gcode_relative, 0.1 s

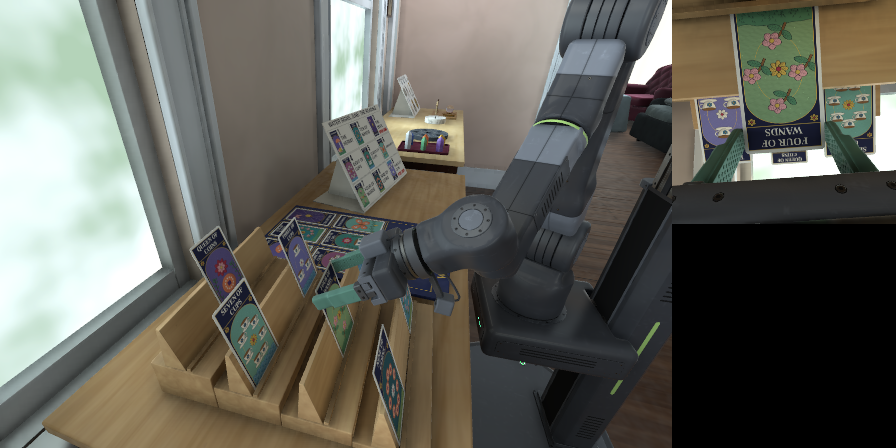R 478 341 149, 85 -2 -52, 2 100 -1, 80. Base. Camera 375 724 467, 21 -85 -48, -97 -24 0

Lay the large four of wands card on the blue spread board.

G91 G1 X0.9 Y-1.3 Z10.8 A0.0 B0.0 C0.0 S76.7
